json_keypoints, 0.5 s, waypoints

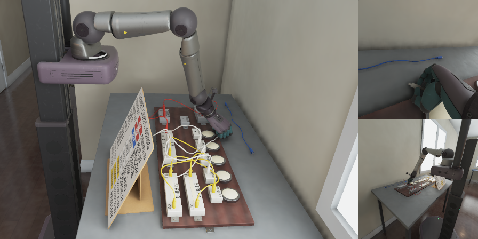R 620 16 801, 15 32 -93, 79 -61 -9, 1, tips 19 34 105, 19 56 108, 6 44 74, -10 40 66, -21 39 59. Base. Camera 253 -1192 1510, 12 88 -46, 99 -10 6
{"arm": {"points": [602.1, -23.3, 913.4, 611.5, 22.1, 802.2, 628.3, 9.1, 800.3], "thumb": [18.7, 33.6, 105.5], "index": [18.6, 56.2, 107.7], "middle": [6.1, 43.6, 73.6], "ring": [-9.9, 40.2, 65.6], "little": [-21.0, 38.9, 59.5]}, "base": [0.0, 0.0, 0.000]}

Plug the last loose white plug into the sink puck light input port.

{"arm": {"points": [606.2, 8.0, 978.8, 616.2, 19.7, 859.4, 632.7, 8.6, 861.4], "thumb": [18.4, 38.2, 104.1], "index": [19.5, 52.2, 105.8], "middle": [6.1, 43.7, 68.3], "ring": [-9.8, 40.1, 60.5], "little": [-20.2, 39.9, 55.2]}}
